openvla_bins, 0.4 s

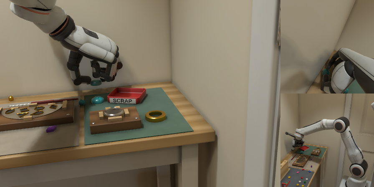R -121 -29 923, -4 80 60, 94 -17 29, 11, tips 25 42 155, 25 87 157, 9 61 96, -14 57 86, -30 57 78. Camera 289, -6 -94 -33

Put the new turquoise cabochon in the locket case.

127 120 126 128 128 128 0 128 128 128 128 127 127 128 130 125 127 129 126 127 129 126
